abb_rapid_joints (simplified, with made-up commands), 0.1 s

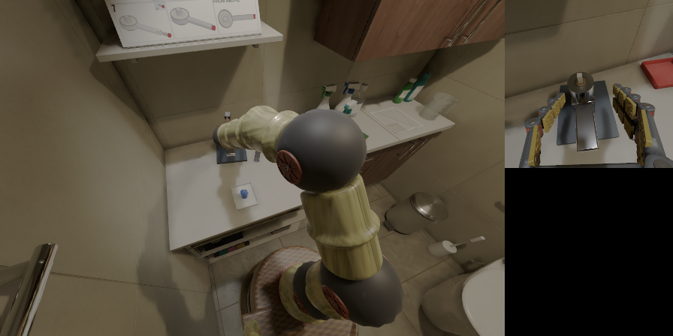R joints -20 1 32 97 -83 23 -77, 720 142 182, 77 -13 -62, -17 -99 0, 86. Torso joints 108. Base. Camera 49 178 752, 60 -13 -79, -21 -98 0
MoveAbsJ [-20.3,0.7,32.2,96.7,-83.2,22.9,-77.5], v10, fine, tool0;
g_MoveTo 86.3;
Set_torso [108.1];
Set_base [0.0,0.0,0.0];

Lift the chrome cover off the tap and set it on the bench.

MoveAbsJ [-20.9,0.5,39.7,90.3,-95.3,23.6,-66.7], v300, fine, tool0;
g_MoveTo 72.3;
Set_base [-0.1,0.0,0.0];
